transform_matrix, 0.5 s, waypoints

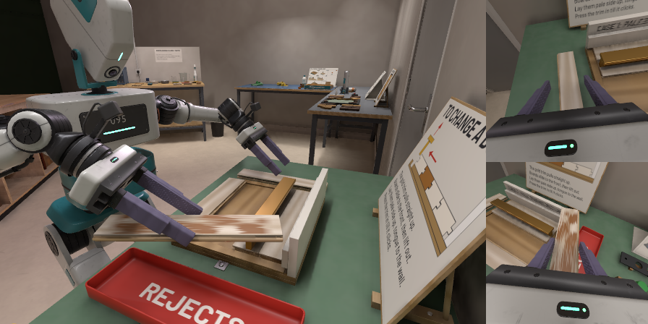R 614 -154 117, 64 46 -61, 58 -81 0, 62. L 520 329 39, 72 15 -67, 21 -98 0, 86. Base. Camera 911 -398 368, -56 74 -36, 80 60 -1
right matrix: 0.494 0.583 0.645 0.614 0.358 -0.812 0.461 -0.154 0.793 0.003 -0.610 0.117; gripper: 0.062
left matrix: 0.658 0.209 0.724 0.520 0.142 -0.978 0.153 0.329 0.740 0.002 -0.673 0.039; gripper: 0.086
base: 0.000 0.000 0.000

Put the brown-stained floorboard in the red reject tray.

right matrix: 0.586 0.271 0.763 0.637 0.166 -0.963 0.214 -0.193 0.793 0.002 -0.610 0.059; gripper: 0.052
left matrix: 0.657 0.209 0.724 0.520 0.142 -0.978 0.153 0.329 0.740 0.002 -0.673 0.039
